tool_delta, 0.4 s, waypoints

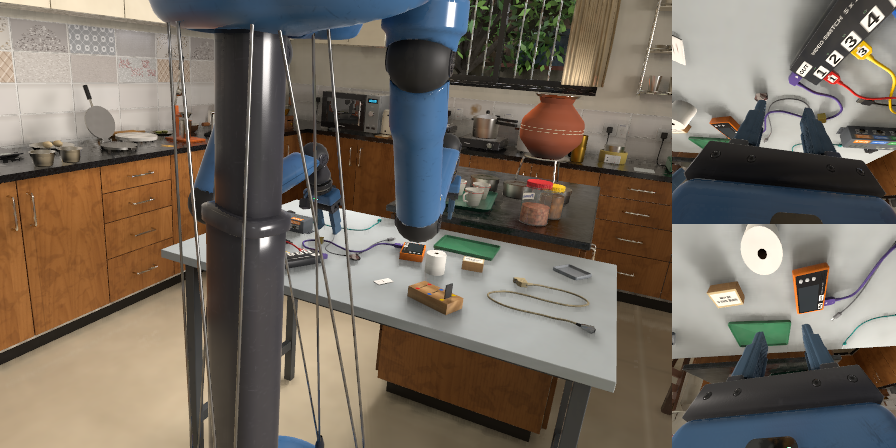R 326 393 1434, 11 90 42, -96 -1 27, 50. L 7 446 1398, 22 93 29, -79 0 61, 50. Base. Camera 556, 2 30 95, 100 -6 0

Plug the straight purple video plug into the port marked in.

done
